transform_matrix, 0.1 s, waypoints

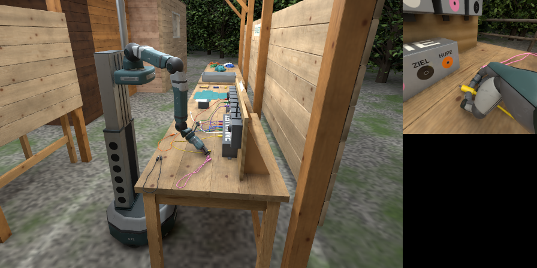R 555 -238 836, 61 22 -76, 34 -94 0, 2, tips 18 34 105, 19 59 107, 6 44 68. Base. Camera 622 -1512 1509, -8 92 -39, 100 9 1
matrix: 0.717 0.342 0.607 0.555 0.262 -0.940 0.220 -0.238 0.646 0.001 -0.764 0.836; gripper: 0.002; thumb: 0.018 0.034 0.105; index: 0.019 0.059 0.107; middle: 0.006 0.044 0.068
base: 0.000 0.000 0.000

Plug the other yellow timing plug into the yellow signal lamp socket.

matrix: 0.717 0.342 0.607 0.546 0.261 -0.940 0.221 -0.237 0.646 0.000 -0.763 0.863; gripper: 0.001; thumb: 0.019 0.042 0.102; index: 0.020 0.049 0.102; middle: 0.007 0.044 0.063
